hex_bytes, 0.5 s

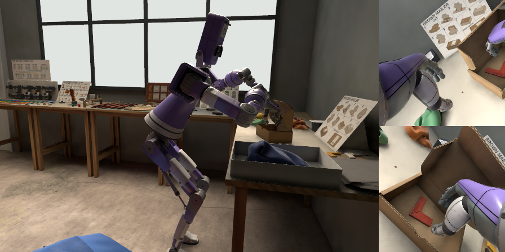R 500 271 1465, 5 99 -13, 96 -1 27, 48, tips 15 15 125, 24 78 125, 6 79 126, -10 40 66. L 485 164 1683, 8 100 -2, -97 9 22, 52, tips 15 -13 124, 23 -80 126, 6 -80 125, -10 -41 66. Base. Camera 1165, 0 20 98, 100 -2 0

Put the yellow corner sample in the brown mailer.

3F54E582F8008008007F480080080080080080080080080080080080080080080080080080074A800800800800800800800800800800800800800800800
